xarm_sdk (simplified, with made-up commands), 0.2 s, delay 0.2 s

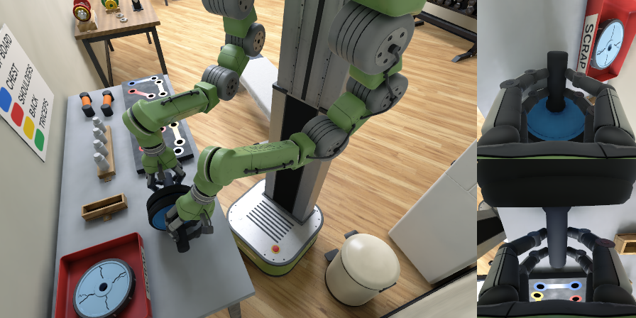R 450 -117 79, 2 6 -100, 91 -41 0, 24, tips 18 -19 145, 18 22 145, -18 21 145, -18 -19 145. L 517 43 84, 47 -19 -86, 79 -35 50, 21, tips 19 19 144, 18 -18 145, -18 -19 145, -18 19 145. Base. Camera 611 383 731, -45 -48 -75, -71 70 -3
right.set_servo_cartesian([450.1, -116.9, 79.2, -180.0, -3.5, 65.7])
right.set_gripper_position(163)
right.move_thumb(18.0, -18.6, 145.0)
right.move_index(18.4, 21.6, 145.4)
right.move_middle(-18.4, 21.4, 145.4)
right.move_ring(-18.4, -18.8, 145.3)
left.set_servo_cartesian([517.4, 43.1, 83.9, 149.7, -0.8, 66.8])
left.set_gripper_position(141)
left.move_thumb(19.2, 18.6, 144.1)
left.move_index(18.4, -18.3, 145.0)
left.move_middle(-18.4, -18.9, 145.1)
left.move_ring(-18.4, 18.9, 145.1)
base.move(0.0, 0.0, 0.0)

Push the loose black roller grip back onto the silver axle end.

right.set_servo_cartesian([449.9, -117.2, 80.3, -180.0, -4.3, 65.7])
right.set_gripper_position(66)
right.move_thumb(18.5, 22.4, 116.8)
right.move_index(18.4, -34.1, 100.8)
right.move_middle(-18.4, -34.5, 99.9)
right.move_ring(-18.4, 35.0, 100.1)
left.set_servo_cartesian([518.3, 47.1, 81.9, 150.1, 0.0, 66.6])
left.set_gripper_position(41)
left.move_thumb(18.3, -20.3, 117.8)
left.move_index(18.4, 35.0, 100.2)
left.move_middle(-18.4, 34.6, 100.3)
left.move_ring(-18.4, -35.2, 100.4)
